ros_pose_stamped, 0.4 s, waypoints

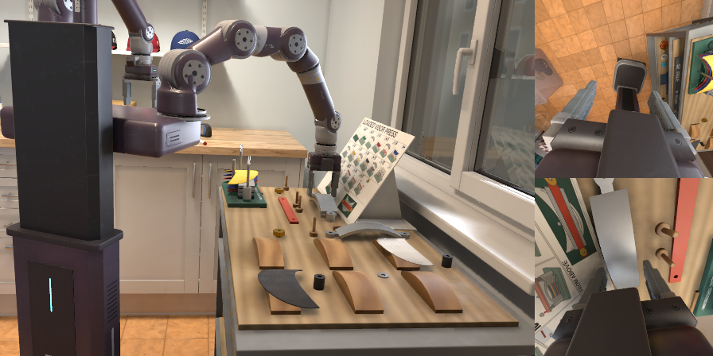R 425 -487 62, 0 0 -100, -41 91 0, 66. L 393 130 290, 0 0 -100, 0 -100 0, 94. Base. Camera -1035 -738 455, 93 27 -24, 30 -95 6
right_pose: {position: {x: 0.4249, y: -0.4865, z: 0.0617}, orientation: {x: 0.207, y: -0.978, z: 0.000, w: 0.001}}
right_gripper: {position: 0.0661}
left_pose: {position: {x: 0.3928, y: 0.1298, z: 0.2895}, orientation: {x: -1.000, y: 0.000, z: 0.001, w: 0.001}}
left_gripper: {position: 0.0940}
base: {forward: 0.0000, left: 0.0000, turn_left: 0.000}

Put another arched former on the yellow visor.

right_pose: {position: {x: 0.4246, y: -0.4866, z: 0.0619}, orientation: {x: 0.204, y: -0.979, z: 0.001, w: 0.002}}
right_gripper: {position: 0.0261}
left_pose: {position: {x: 0.3924, y: 0.1303, z: 0.2896}, orientation: {x: -1.000, y: 0.000, z: 0.001, w: 0.000}}
base: {forward: 0.0004, left: 0.0002, turn_left: -0.001}
